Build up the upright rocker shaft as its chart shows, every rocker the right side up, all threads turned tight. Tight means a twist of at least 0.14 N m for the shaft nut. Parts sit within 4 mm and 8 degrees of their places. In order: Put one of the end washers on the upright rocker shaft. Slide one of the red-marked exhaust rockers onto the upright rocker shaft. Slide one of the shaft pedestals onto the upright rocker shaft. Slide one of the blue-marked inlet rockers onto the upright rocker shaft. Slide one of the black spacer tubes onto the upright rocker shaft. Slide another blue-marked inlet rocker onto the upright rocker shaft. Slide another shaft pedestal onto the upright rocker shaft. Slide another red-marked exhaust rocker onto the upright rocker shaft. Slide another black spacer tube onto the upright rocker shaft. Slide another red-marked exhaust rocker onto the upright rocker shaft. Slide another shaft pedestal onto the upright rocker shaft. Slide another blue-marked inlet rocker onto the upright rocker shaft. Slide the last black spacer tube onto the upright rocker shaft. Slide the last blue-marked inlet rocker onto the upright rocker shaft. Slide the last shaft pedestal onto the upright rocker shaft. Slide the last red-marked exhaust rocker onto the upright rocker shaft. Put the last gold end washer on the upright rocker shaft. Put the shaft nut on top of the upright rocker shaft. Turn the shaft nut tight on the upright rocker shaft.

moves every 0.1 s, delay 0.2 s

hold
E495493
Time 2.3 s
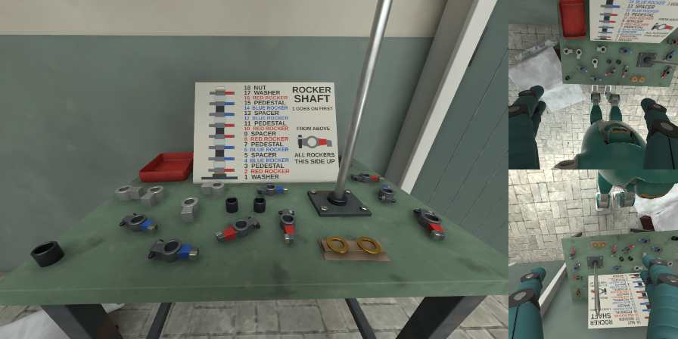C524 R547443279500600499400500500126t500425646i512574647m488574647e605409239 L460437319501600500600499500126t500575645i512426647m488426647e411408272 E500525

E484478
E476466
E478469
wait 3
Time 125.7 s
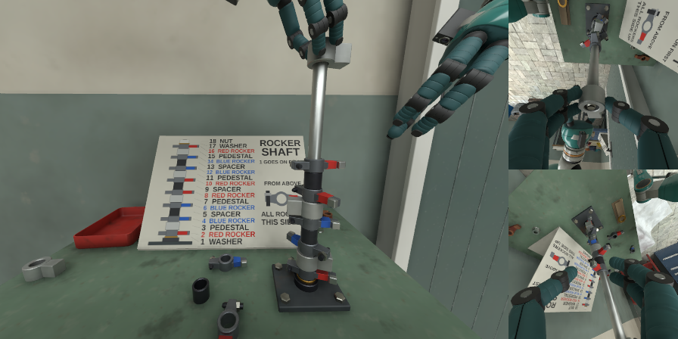C511 R550500307444582511457483411043t500470645i512529646m488530646e629446241 L520475314551586499500501600028t500522645i512478646m488477646e423422285 E500511

L500528500
L499537500
L499543500
L500540500
L500534499
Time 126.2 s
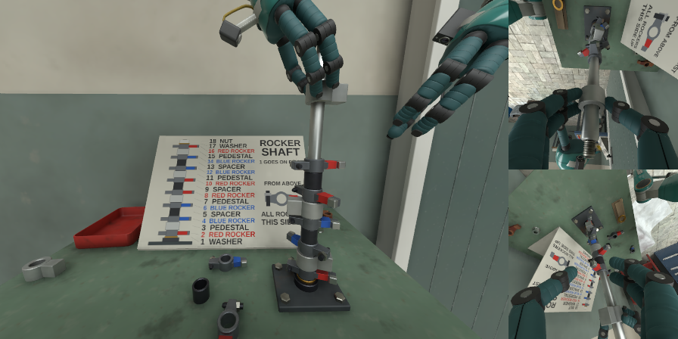C511 R550500307444582511457483411043t500470645i512529646m488530646e629446241 L520491314551586499500501600028t500522645i512478646m488477646e423428289 E500511

L500524499
L500515500
L500508500
hold
hold
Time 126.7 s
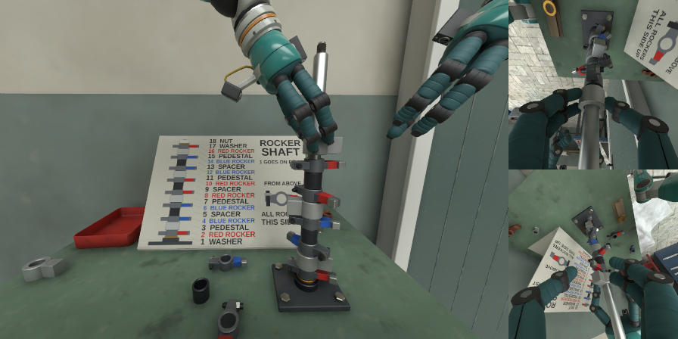C511 R550500307444582511457483411043t500470645i512529646m488530646e629446241 L520506314551586499500501600028t500522645i512478646m488477646e424432292 E500511

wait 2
Lt500490497i500508498m500509497
Lt500497499i500503499m500503499
Lt500501500i500499500m500499500
Lt500502500i500498500m500498500
Lt500503500i500497500m500497500
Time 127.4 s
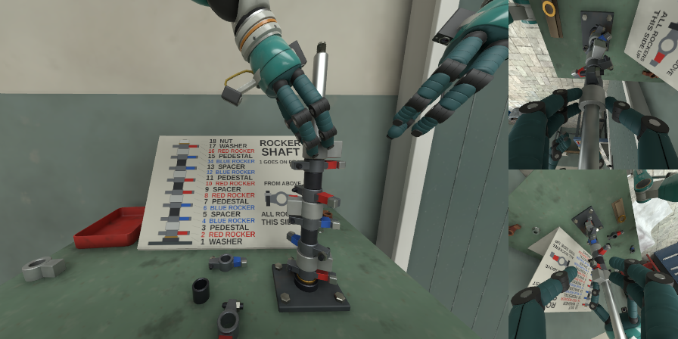C511 R550500307444582511457483411043t500470645i512529646m488530646e629446241 L520506314551586499500501600029t500523645i512477646m488477646e424432292 E500511

Lt500504500i500496500m500496500
Lt500505500i500495500m500496500
hold
hold
hold
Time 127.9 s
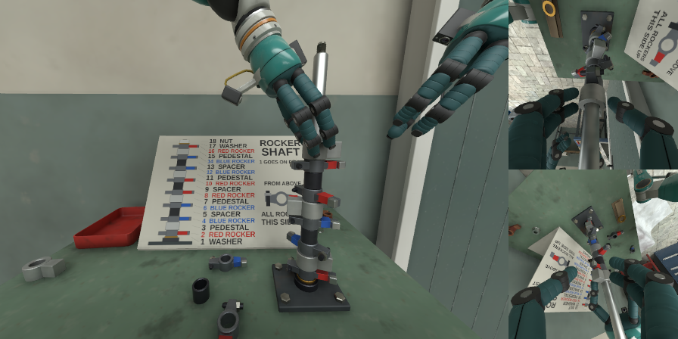C511 R550500307444582511457483411043t500470645i512529646m488530646e629446241 L520506314551586499500501600042t500530645i512471646m488471646e424432292 E500511

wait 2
L498499500
L491493500
L482486501
L470484501
L460487500
L453495496498501499500
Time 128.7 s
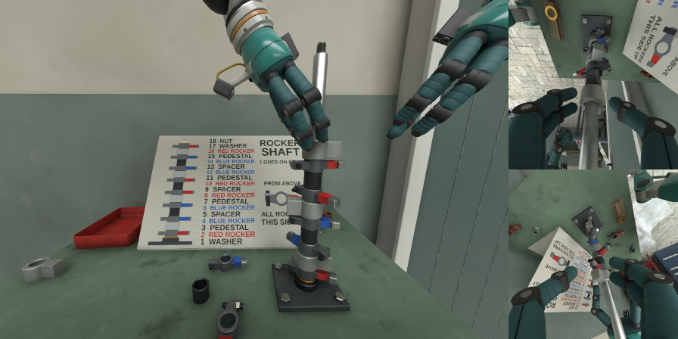C511 R550500307444582511457483411043t500470645i512529646m488530646e629446241 L514502314551586499500501600042t500530645i512471646m488471646e416431289 E500511

L452505490497501498500e454510480
L455515484496501497500e457513479
L458522480496501497500
L461528480496501498500
L463531480496501498500
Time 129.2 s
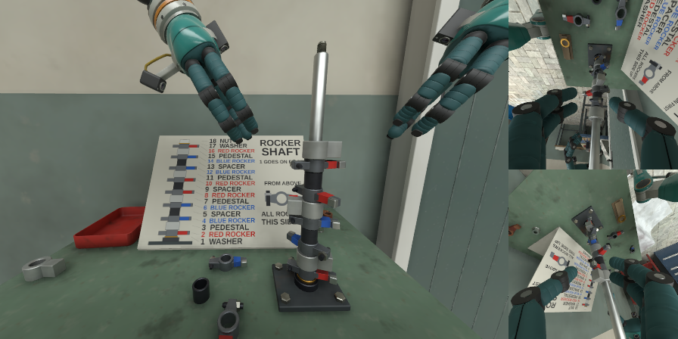C511 R550500307444582511457483411043t500470645i512529646m488530646e629446241 L489504309554584494502506600042t500530645i512471646m488471646e392437278 E500511

L464533481497501499500
L465533481
L466533481499501500500
L466534481499500499500
L466535482499500499500
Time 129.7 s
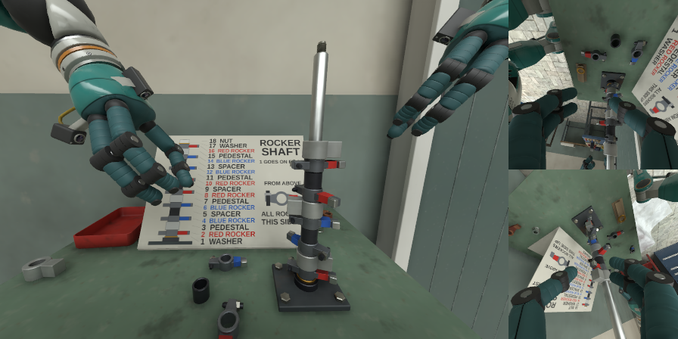C511 R550500307444582511457483411043t500470645i512529646m488530646e629446241 L469521298556582490503510599042t500530645i512471646m488471646e376448266 E500511

L467535482e485511478
L467535481e488509479
L467534482499500500500
L469532483
L473528486499501500500
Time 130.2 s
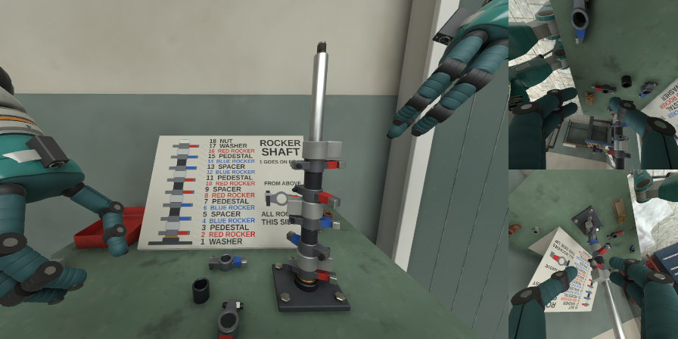C511 R550500307444582511457483411043t500470645i512529646m488530646e629446241 L451541287557581489504511599042t500530645i512471646m488471646e367455254 E500511

L479522489
L485515492
L492508495
hold
hold
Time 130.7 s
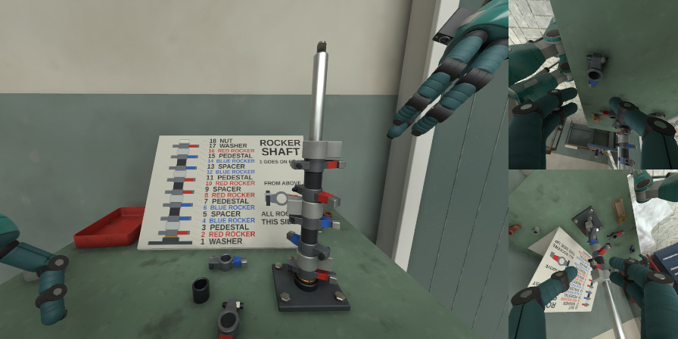C511 R550500307444582511457483411043t500470645i512529646m488530646e629446241 L439553281557581487504513599042t500530645i512471646m488471646e364458249 E500511

hold
L504508500t500499500i500501500m500501500
L507517499500499500500t500494499i500504499m500504499
L506519499t500498500i500501500m500501500
L504516499t500494499i500505500m500504500
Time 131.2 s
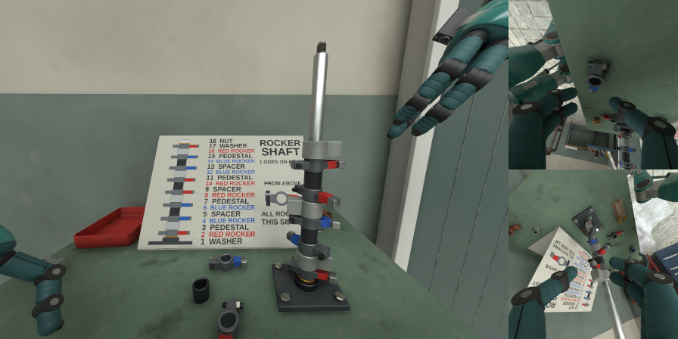C511 R550500307444582511457483411043t500470645i512529646m488530646e629446241 L440557280557581488504513599040t500529645i512472646m488472646e365459252 E500511

L502514499t500502501i500499501m500499501
L501512500
L500507500
Li500499500
hold
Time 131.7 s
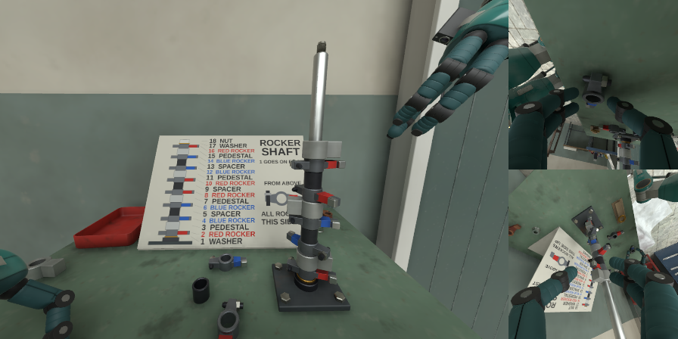C511 R550500307444582511457483411043t500470645i512529646m488530646e629446241 L441564280557581488503513599039t500528646i512472647m488473647e367462257 E500511

hold
Lt500492500i500507502
Li500513498
Li500514497
Li500514496
Lt500497499i500514495
Lt500495499i500514495
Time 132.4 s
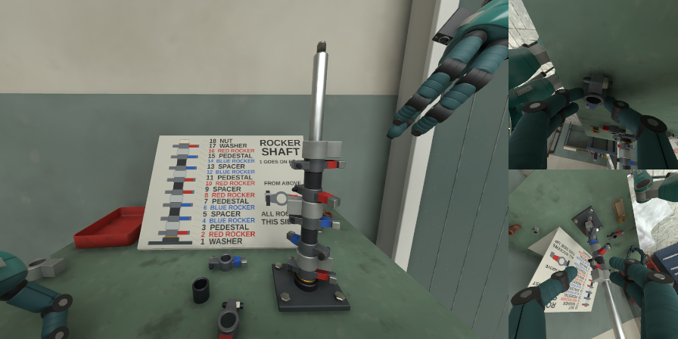C511 R550500307444582511457483411043t500470645i512529646m488530646e629446241 L441564280557581488503513599029t500523646i512481646m488472647e367462257 E500511

Lt500492498i500514495
Lt500489497i500514495
Lt500486495i500514494
Lt500484494
hold
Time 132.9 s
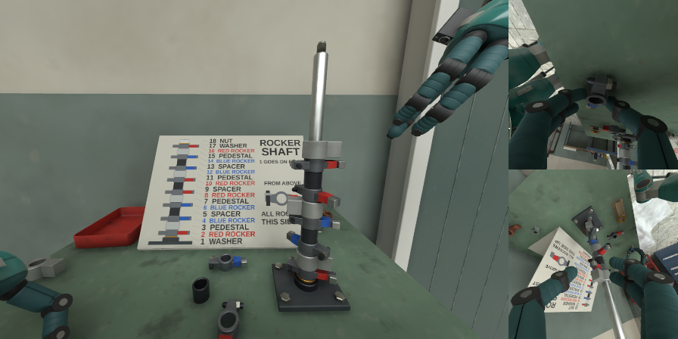C511 R550500307444582511457483411043t500470645i512529646m488530646e629446241 L441564280557581488503513599028t500523646i512484646m488472647e367462257 E500511

hold
L500490500
L500479501
L504469503
L509462506
